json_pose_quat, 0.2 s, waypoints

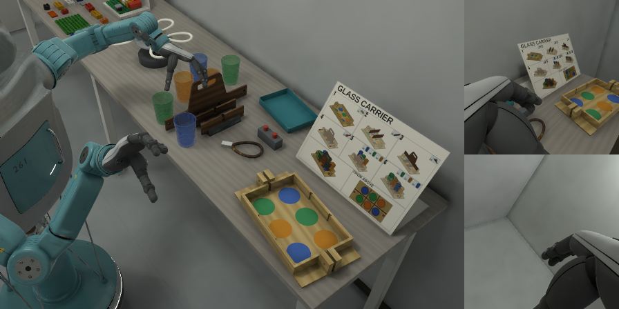R 605 -131 469, 84 -53 -3, 15 19 97, 96, tips 15 -12 123, 21 106 124, 4 106 125. L 428 398 274, 33 -58 -75, -87 -50 0, 96, tips 15 12 123, 21 -106 124, 4 -106 125. Base. Camera 923 -635 1086, -23 68 -70, 95 32 1
{"right": {"position": [0.605, -0.131, 0.469], "rotation": [0.647, 0.581, 0.420, 0.259], "gripper": 0.096, "thumb": [0.015, -0.012, 0.123], "index": [0.021, 0.106, 0.124], "middle": [0.004, 0.106, 0.125]}, "left": {"position": [0.428, 0.398, 0.274], "rotation": [0.179, 0.809, -0.468, 0.308], "gripper": 0.096, "thumb": [0.015, 0.012, 0.123], "index": [0.021, -0.106, 0.124], "middle": [0.004, -0.106, 0.125]}, "base": [0.000, 0.000, 0.000]}

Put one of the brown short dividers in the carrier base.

{"right": {"position": [0.601, -0.135, 0.415], "rotation": [0.476, 0.706, 0.386, 0.355]}}
